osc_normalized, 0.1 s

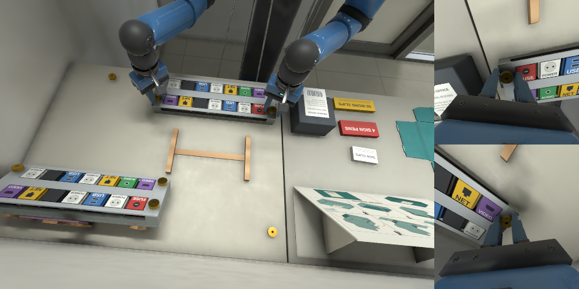R 421 -220 61, -1 0 -100, 92 -38 0, 23. L 290 140 60, 0 0 -100, -4 -100 0, 35. Base. Camera 737 106 644, -39 -12 -91, -42 91 6

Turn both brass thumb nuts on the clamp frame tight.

[0.000, 0.000, 0.000, 0.004, 0.001, -0.348, 0.71, 0.000, 0.000, 0.000, -0.004, 0.006, 0.345, 0.15, 0.000, 0.000, 0.000]
